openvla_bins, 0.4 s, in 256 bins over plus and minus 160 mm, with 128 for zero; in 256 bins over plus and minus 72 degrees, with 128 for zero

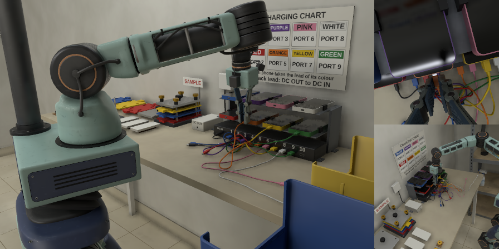R 205 -26 1159, 12 90 41, 70 22 -69, 11. Base. Camera 417, -3 -96 -28

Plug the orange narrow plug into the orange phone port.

130 127 130 128 128 128 0 128 128 128
